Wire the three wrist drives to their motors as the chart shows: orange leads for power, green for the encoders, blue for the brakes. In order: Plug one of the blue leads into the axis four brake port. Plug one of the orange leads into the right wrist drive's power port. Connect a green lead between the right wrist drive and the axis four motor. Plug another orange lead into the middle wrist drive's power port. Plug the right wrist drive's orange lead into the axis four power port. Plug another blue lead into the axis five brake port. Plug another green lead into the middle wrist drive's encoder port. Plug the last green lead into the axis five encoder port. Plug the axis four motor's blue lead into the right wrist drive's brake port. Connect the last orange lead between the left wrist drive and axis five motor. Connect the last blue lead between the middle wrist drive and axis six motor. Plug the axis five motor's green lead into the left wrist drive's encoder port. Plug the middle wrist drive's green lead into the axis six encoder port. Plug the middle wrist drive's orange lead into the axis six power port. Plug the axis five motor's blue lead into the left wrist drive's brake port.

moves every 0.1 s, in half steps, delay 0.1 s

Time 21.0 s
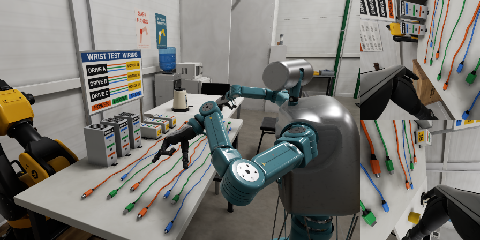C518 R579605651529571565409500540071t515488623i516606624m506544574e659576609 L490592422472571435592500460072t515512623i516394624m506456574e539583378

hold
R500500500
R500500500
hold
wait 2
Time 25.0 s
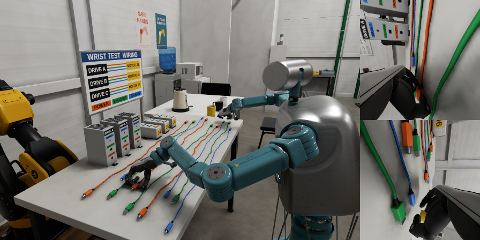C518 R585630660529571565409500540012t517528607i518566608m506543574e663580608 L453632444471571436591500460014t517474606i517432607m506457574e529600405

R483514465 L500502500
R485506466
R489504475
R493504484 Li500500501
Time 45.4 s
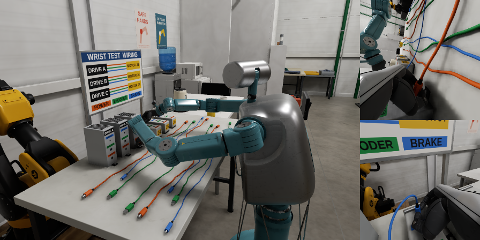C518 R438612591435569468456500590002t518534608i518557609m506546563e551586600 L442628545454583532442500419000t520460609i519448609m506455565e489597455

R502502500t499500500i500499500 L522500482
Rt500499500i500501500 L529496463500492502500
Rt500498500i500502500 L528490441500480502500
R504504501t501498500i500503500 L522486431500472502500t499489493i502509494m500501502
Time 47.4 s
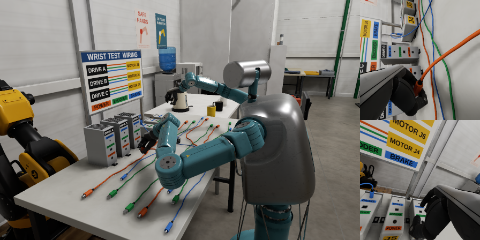C518 R486586615472596494437486577015t517525606i517568608m506543574e583567622 L452616493444575465549496413000t520460609i519449609m506456565e491598419

R557484527517492481500e531478507 L507486450497460503500
R539490519511496488500 L505486450497460505500
R517496508506498493500 L505488450499462506500t499490493
L505496450499462504500i501507495
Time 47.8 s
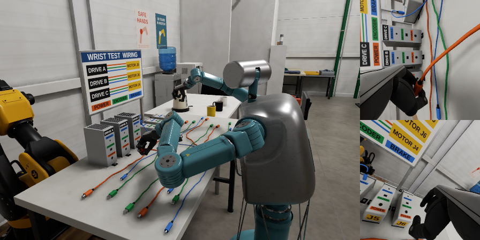C518 R497583621483598504432485572015t517525606i517568608m506543574e588564623 L454613481453573450572498430000t520460609i519449609m506456565e491597419

L505506452497460503500e493480494
R500500500 L505522450497462503500e493454484
L507536442499466504500e501452467
L508552436500476502500e512474456
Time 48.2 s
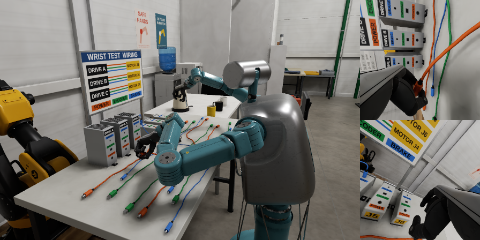C518 R497583621484599504432486571015t517525606i517568608m506543574e588564623 L455616470466571438588500452000t520460609i519449609m506456565e491590416

L508564438500488500500e522502449
L504564456
L503556478t499492494i501505496
L501538496
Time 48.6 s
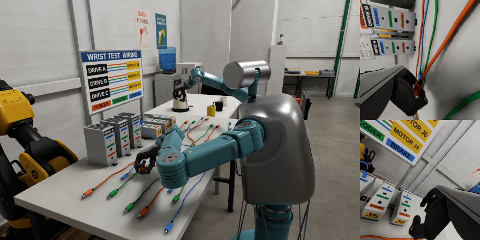C518 R497583620484599504432486572015t517525606i517568608m506543574e588565623 L457628459471571436591500459000t520460609i519449609m506456565e494592407

L500518500t499491494i501506496
Lt500489493i502507494
Lt500487492i502509494m500500502
Li502509493
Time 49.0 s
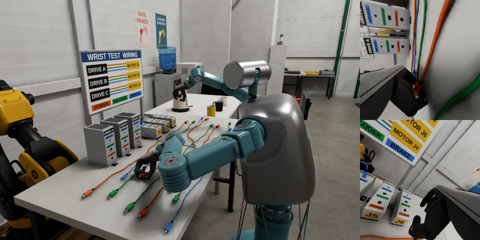C518 R497583621484599504432486572015t517525606i517568608m506543574e588565623 L457631459471571436591501459000t519460609i519449608m506456565e495593407

Lt500486491i502509493
Lt500493495i501503496m500500503
Lt499506499i499490499m500502505
Lt498515499i497481499m500501505
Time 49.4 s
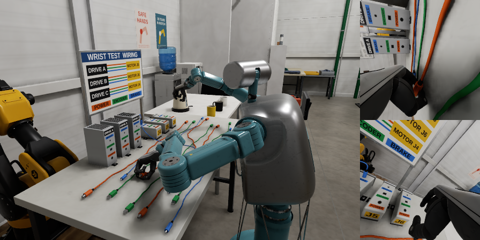C518 R497583621484599504432486572015t517525606i517568608m506543574e588565623 L457631459471571436591501459000t519461608i519447608m506455565e495593407

Lt498517499i497481499m500501510
Lt498515499i498488500m500500508
Lt499511499i499496500
Lt500503499m500500501
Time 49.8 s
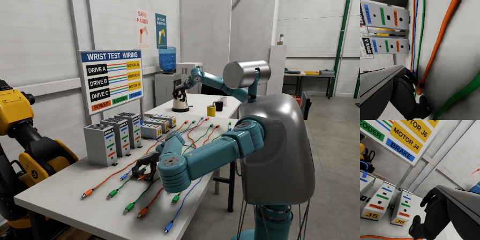C518 R497583620484599504432486572015t517525606i517568608m506543574e588565623 L457632459471571436591500459021t516478607i517429607m506456574e495593407

Lt500497499i500501500
hold
hold
hold
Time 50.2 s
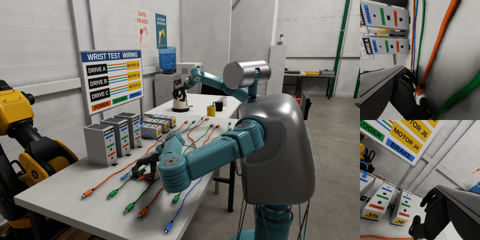C518 R497583621484599504432486572015t517525606i517568608m506543574e588565623 L457632459471571436591500459020t516477606i517429607m506456574e495593407

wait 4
L500498500
L500478500
L500458500
L500448500
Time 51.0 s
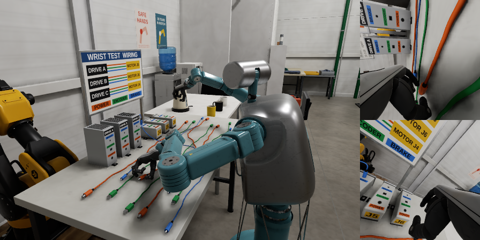C518 R497583621484599504432486572015t517525606i517568608m506543574e588565623 L457628459471571436591500459019t516477606i517430607m506456574e494592407

L500450500
L500468500
L500488500
hold
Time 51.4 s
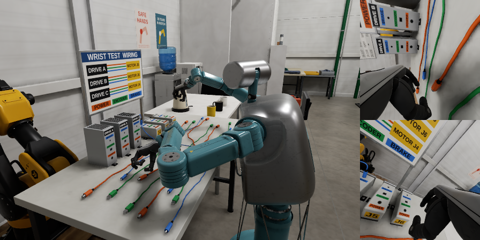C518 R497583621484599504432486572015t517525606i517568608m506543574e588565623 L457621459471571436591500459019t516477606i517430607m506456574e494589408

hold
hold
L503508505500510500500t501498500
L506516510500522500500t501497499i501504499m500500499
L506524508498530500500t500499500i500502500m501500500e517498469
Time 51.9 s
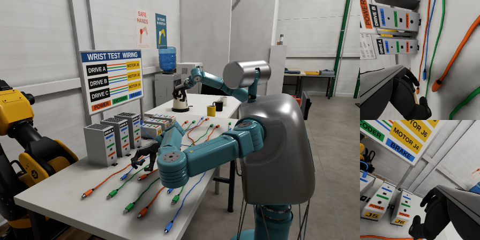C518 R497583621484599504432486572015t517525606i517568608m506543574e588565623 L457622460468571437589500455018t517476606i517430607m506456574e495590406

L507530506498534500500t500498500i500503500m500500499e522498464
L505536503500528500500t501491498i501508497m500500498e522502466
L502538502500520500500t500499500i500501500m499500500
L500530500t500501501i499498501m500500501
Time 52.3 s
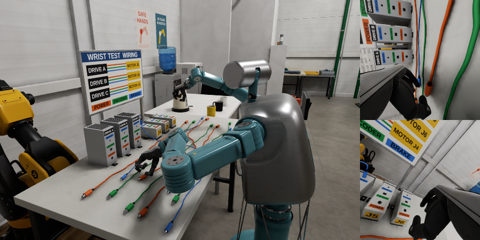C518 R497583620484599504432486572015t517525606i517568608m506543574e588564623 L458628461456570444578500438009t517471605i518436606m506456573e499590400

L500518500i499496502
L500508500
hold
hold
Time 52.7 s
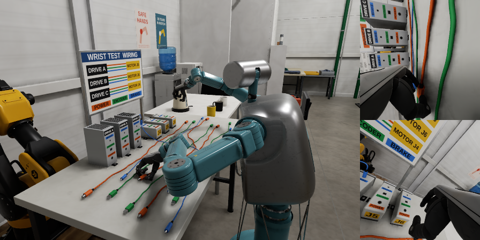C518 R497583621484599504432486572015t517525606i517568608m506543574e588564623 L458631461454570445576500436014t517474607i517433607m506457574e499591399

hold
hold
Lt501495500i501505500
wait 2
Li500505500
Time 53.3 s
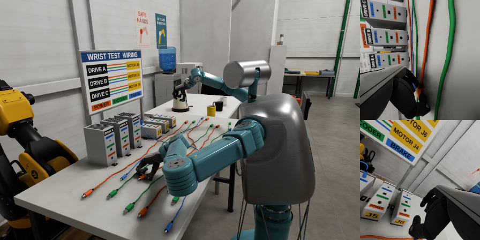C518 R497583621484599504432486572015t517525606i517568608m506543574e588564623 L458632461454570445576500436008t518469607i518437608m506456574e499591399

Lt500499500
Lt500501500i499500500
Lt500496497i501505497m500500499
Lt501488493i502511493m500500497
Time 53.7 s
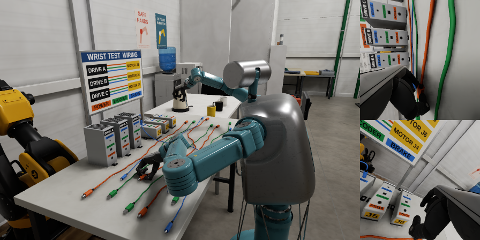C518 R497583621484599504432486572015t517525606i517568608m506543574e588564623 L458631461454570445577500436006t518469606i518439607m506457574e499591399

Lt501483491i503516490
Lt501485492i503515491m500500497
L495490503500502500500t502483491i503517490m500500497
L484472507500504500500i501518490m500500497
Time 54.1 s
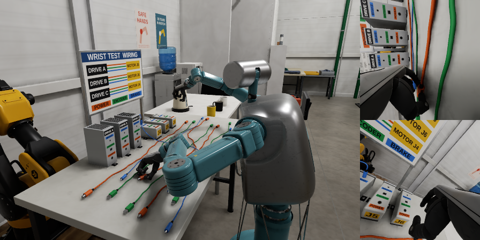C518 R497583621484599504432486572015t517525606i517568608m506543574e588564623 L458631462454570446576500435005t517467605i521439608m506456570e499591399

L475450521500512500500m500500497
L472432543500522498500t502483491m500500497
L482428562500532498500
L498432575502536498500t501482490m500500497
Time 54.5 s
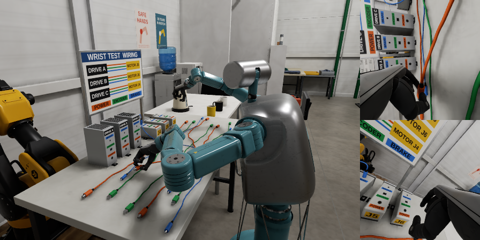C518 R497583621484599504432486572015t517525606i517568608m506543574e588564623 L452619470447571453566499425005t519468607i518440608m506456566e497586402

L511438578502538498500e480472526
L519442578501540496500
L524448577501540496500m500499498
L526454577500538498500
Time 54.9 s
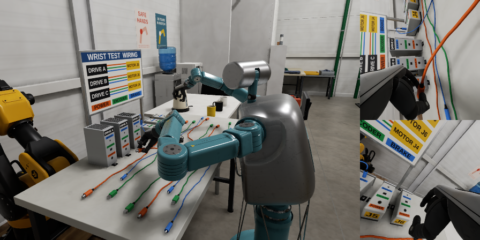C518 R497583621484599504432486572015t517525606i517568608m506543574e587565623 L455607487438572470543498410005t519468607i518440608m506456564e493581408

L526466577500538498500
L523482579501538496500
L521498579501538496500
L521512581500540498500
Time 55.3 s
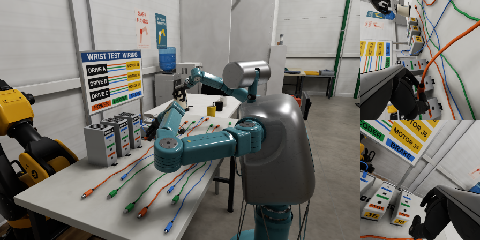C518 R497583621484599504432486572015t517525606i517568608m506543574e587565623 L460602504434574487517498401005t519468607i518440608m506455563e489580416

L519522582502540498500e490508537
L512524583503538497500
L502524584503538497500
L488528583500540498500
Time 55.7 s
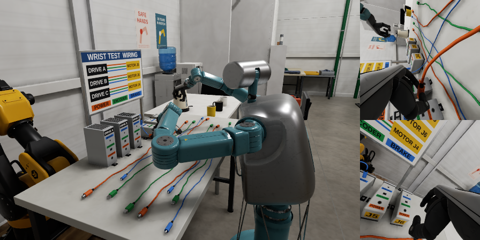C518 R497583620484599504432486572015t517525606i517568608m506543574e588565623 L463607522434575507488499401005t519468607i518440608m506455563e487582425

L470532579500538498500
L450534575500536498500
L444532565502530498500
L452528551502520498500
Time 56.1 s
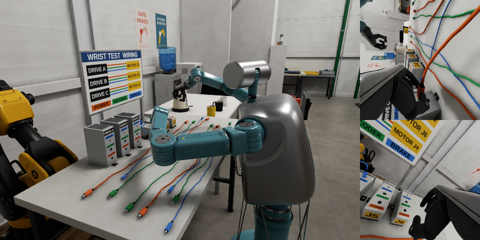C518 R497583621484599504432486572015t517525606i517568608m506543574e588565623 L454613539439576523464499407005t519468607i518440608m506455563e485585437

L469518530
L485508513
hold
hold
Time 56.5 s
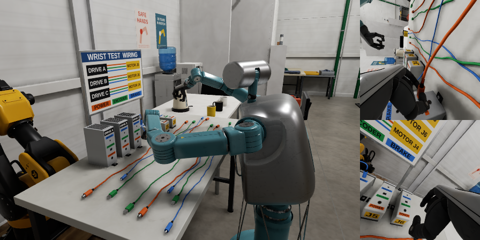C518 R497583620484599504432486572015t517525606i517568608m506543574e588565623 L450616543441576526460500408005t519468607i518440608m506455563e485587441

hold
hold
L496512499500502502500
L494526501502504502500
L489540504502506502500
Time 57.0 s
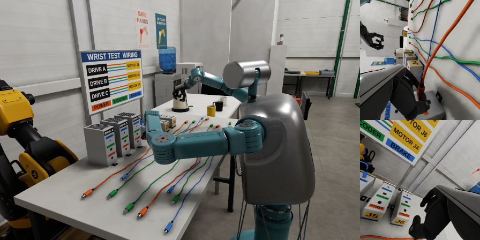C518 R497583621484599504432486572015t517525606i517568608m506543574e588565623 L450618543440575527459500409005t519468607i518440608m506455563e486588441

L485544505502506502500
L480532508
L477516509
L482504508
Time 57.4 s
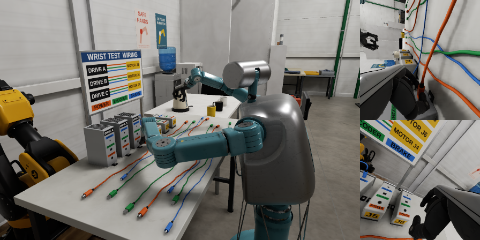C518 R497583621484599504432486572015t517525606i517568608m506543574e588565623 L446625545440575529456500410005t519468607i518440608m506455563e486592443

L487502505500500502500
L490500506
L491498504
hold
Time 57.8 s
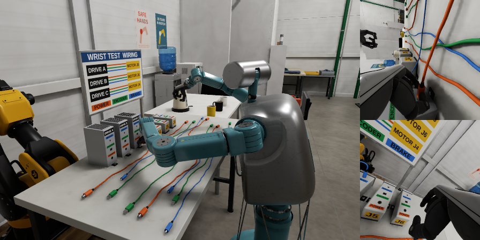C518 R497583620484599504432486572015t517525606i517568608m506543574e588565623 L444625546440574529456500410005t519468607i518440608m506455563e486592445

L493500503
hold
hold
hold
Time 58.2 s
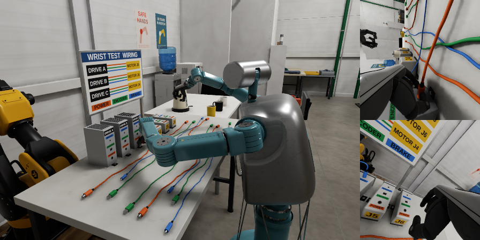C518 R497583620484599504432486572015t517525606i517568608m506543574e588565623 L444625546440574529456500410005t520468607i518440608m506455563e486592445

L487500501500502500500t500475484i505523482
L479498501500504500500t501473482i506525480
L477498503500504500500t501471480i506527479
L475498503500504500500
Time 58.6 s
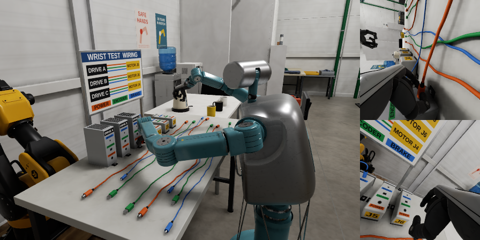C518 R497583620484599504432486572015t517525606i517568608m506543574e588565623 L442625546441575530454500411005t520468607i519440608m506455563e486592447

L473498502t502471479i506527480
L471500502500502500500
hold
L478500499
